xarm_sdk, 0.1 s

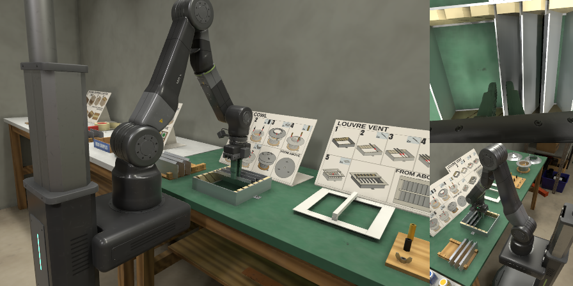R 420 -112 910, 0 0 -100, 100 -2 0, 14. Base. Camera -410 -669 1249, 76 61 -21, 63 -77 5
arm.set_servo_cartesian([419.8, -112.0, 910.1, -179.9, -0.1, 88.6])
arm.set_gripper_position(108)
base.move(0.0, 0.0, 0.0)

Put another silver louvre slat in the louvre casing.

arm.set_servo_cartesian([419.6, -111.9, 914.8, -179.9, -0.1, 88.6])
base.move(-0.1, 0.0, 0.0)
